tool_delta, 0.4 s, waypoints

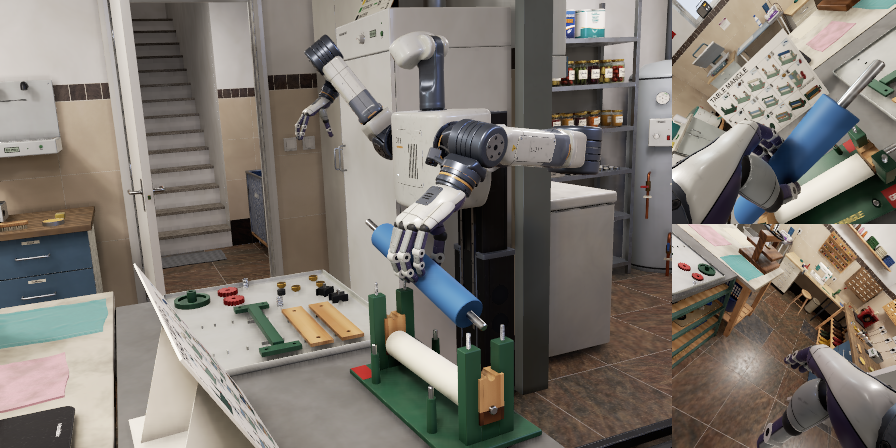R -82 121 2202, 0 100 0, -93 0 -36, 96, tips 15 -12 123, 21 106 124, 4 106 125, -13 107 122, -28 104 102. L 119 275 926, 0 100 0, 91 0 41, 40, tips 16 -20 124, 21 -75 125, 5 -75 125, -13 -75 122, -27 -70 109. Base. Camera 501, -1 20 98, 100 6 0

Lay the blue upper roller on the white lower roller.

R499500501 L485508524500499500485t501459484i498524493m500513496r500506499l500500500 B500500500
